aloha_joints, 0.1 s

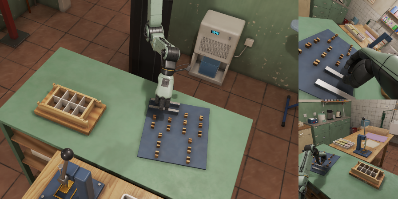R joints -14 6 112 -15 -84 23, 593 88 82, 0 0 -100, 98 -21 0, 24, tips 19 35 149, 31 78 150, 8 78 150, -13 48 80. Torso joints 730. Base. Camera 1602 -65 1333, -64 4 -77, -2 100 7
[-0.238, 0.110, 1.951, -0.264, -1.472, 0.394, 0.21, 0.019, 0.035, 0.149, 0.031, 0.078, 0.150, 0.008, 0.078, 0.150, -0.013, 0.048, 0.080, 0.730, 0.000, 0.000, 0.000]

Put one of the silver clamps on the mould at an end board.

[-0.253, 0.099, 1.930, -0.245, -1.432, 0.372, 0.21, 0.019, 0.035, 0.149, 0.031, 0.078, 0.150, 0.008, 0.078, 0.150, -0.013, 0.048, 0.080, 0.730, 0.000, 0.000, 0.000]
